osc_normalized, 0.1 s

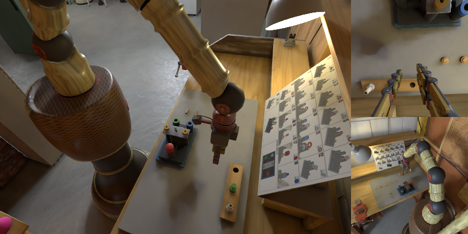R 465 -468 902, -1 1 -100, 64 77 1, 35. Base. Camera 244 -775 1522, 17 65 -74, 94 -34 -8

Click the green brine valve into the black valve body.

[0.018, -0.140, -0.029, 0.000, 0.000, 0.000, 0.46, 0.000, 0.000, 0.000]
